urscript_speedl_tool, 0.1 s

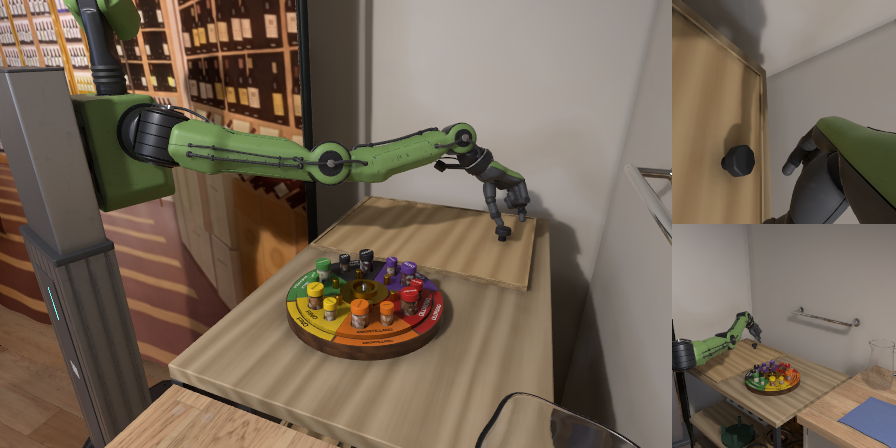R 390 364 887, 21 87 -45, 91 0 42, 33, tips 15 14 124, 15 79 125, 6 44 75, -10 40 66. Base. Camera 444, -1 38 92, 100 2 0

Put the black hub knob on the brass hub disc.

speedl(in_tool([-0.009, -0.001, 0.001, 0.00, 0.00, 0.00]), a=5)
rq_move(169)
set_thumb([0.000, 0.000, 0.000])
set_index([0.000, 0.000, 0.000])
set_middle([0.000, 0.000, 0.000])
set_ring([0.000, 0.000, 0.000])
set_base([0.000, 0.000, 0.15])
